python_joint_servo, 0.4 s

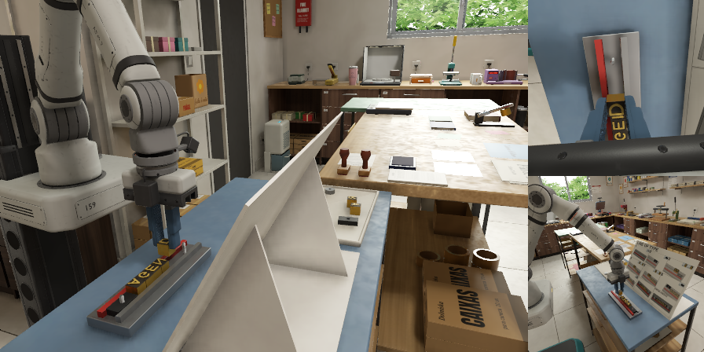R joints 20 31 108 0 41 -116, 538 -171 70, 0 0 -100, 99 12 0, 21. Torso joints 492. Base. Camera 956 -589 364, -45 83 -31, 88 47 -3
arm.servo_j([0.342, 0.532, 1.894, -0.003, 0.714, -2.031])
arm.gripper.move(0.021)
torso.move(0.492)
base.move(0.000, 0.000, 0.000)

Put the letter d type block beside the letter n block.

arm.servo_j([0.342, 0.563, 1.903, -0.003, 0.674, -2.031])
arm.gripper.move(0.000)
